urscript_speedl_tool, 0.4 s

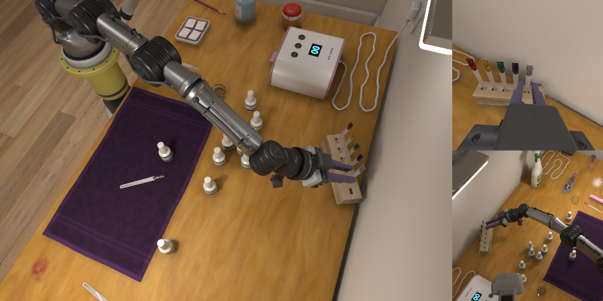R 236 688 268, 82 57 7, 8 0 -100, 18. Camera 775, -7 89 44, 100 7 0

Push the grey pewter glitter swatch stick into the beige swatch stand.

speedl(in_tool([-0.039, 0.007, -0.141, 0.04, -0.28, -0.05]), a=5)
rq_move(197)
